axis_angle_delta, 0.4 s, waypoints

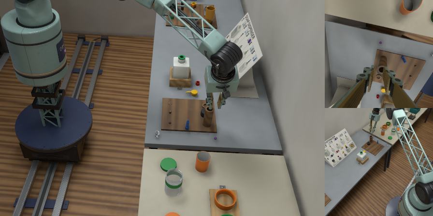R 932 -480 914, 4 33 -94, -99 -8 -7, 27. Camera 703 -1637 1946, 0 73 -68, 100 4 4

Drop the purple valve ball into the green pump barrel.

position: 2.1 -5.1 -11.2; rotation: -0.97 0.07 0.24 20.3
